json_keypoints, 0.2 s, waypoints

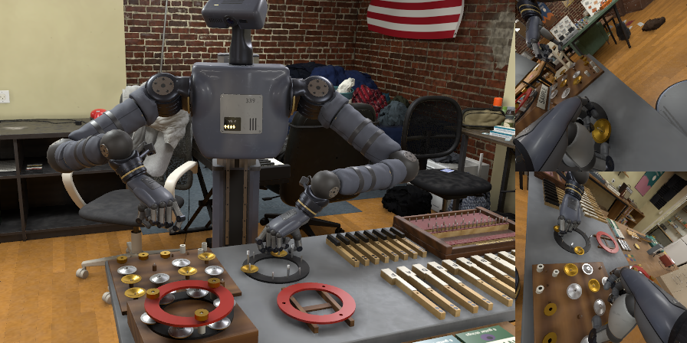R 488 -207 111, 0 0 -100, 50 87 0, 33, tips 15 14 109, 15 79 110, 6 43 74, -10 40 66, -21 39 59. L 396 87 5, -4 -2 -100, -16 99 -2, 31, tips 16 -15 107, 16 -79 108, 6 -44 74, -9 -39 64, -21 -39 58. Base. Camera 1655 -98 584, -96 9 -27, 9 100 3
{"right": {"points": [487.8, -206.9, 230.8, 475.0, -230.1, 110.9, 501.3, -184.6, 110.8], "thumb": [15.3, 13.8, 108.9], "index": [15.4, 79.2, 109.6], "middle": [6.1, 43.4, 73.9], "ring": [-9.9, 40.3, 65.8], "little": [-21.1, 39.2, 59.4]}, "left": {"points": [400.2, 89.9, 124.7, 391.5, 112.4, 4.4, 399.9, 62.2, 5.2], "thumb": [15.8, -15.3, 107.1], "index": [15.7, -78.8, 107.9], "middle": [6.1, -43.5, 73.6], "ring": [-9.5, -39.4, 63.7], "little": [-21.4, -39.3, 58.4]}, "base": [0.0, 0.0, 0.000]}

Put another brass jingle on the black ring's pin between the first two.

{"right": {"points": [474.6, -168.5, 215.8, 461.8, -191.7, 95.8, 488.1, -146.2, 95.7], "thumb": [15.2, 13.1, 109.4], "index": [15.4, 79.3, 109.5], "middle": [6.1, 43.5, 73.6], "ring": [-9.9, 40.3, 65.5], "little": [-20.9, 39.1, 59.4]}, "left": {"points": [403.1, 94.6, 166.8, 394.5, 116.9, 46.5, 402.8, 67.0, 47.3], "thumb": [15.7, -15.0, 106.9], "index": [15.4, -78.9, 107.9], "middle": [6.1, -43.5, 73.4], "ring": [-9.5, -39.3, 65.5], "little": [-21.3, -39.2, 59.5]}}
